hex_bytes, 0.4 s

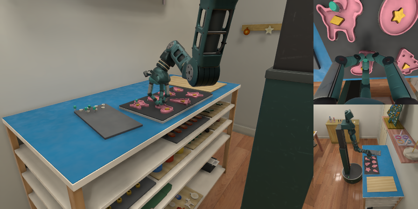R 13 293 837, 0 100 0, 96 0 28, 6, tips 0 -12 151, 9 5 151, -9 5 151. Base. Camera 1115, 0 34 94, 100 1 0

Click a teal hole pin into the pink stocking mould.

8007FD82A800800800FFF8008008007EB8087F680E8197F9800800800
